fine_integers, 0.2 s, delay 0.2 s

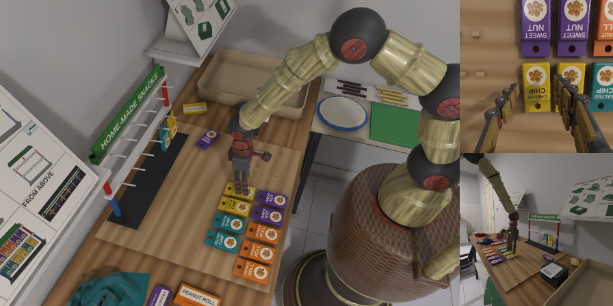R 523 -37 856, -9 0 -100, -1 100 0, 59. Base. Camera 401 652 1832, 16 -63 -76, -96 -28 2
52268,-3737,85566,210,-30519,-43,5940,0,0,0

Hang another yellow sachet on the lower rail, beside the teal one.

51913,-3742,81744,213,-30528,-63,5941,-4,2,0
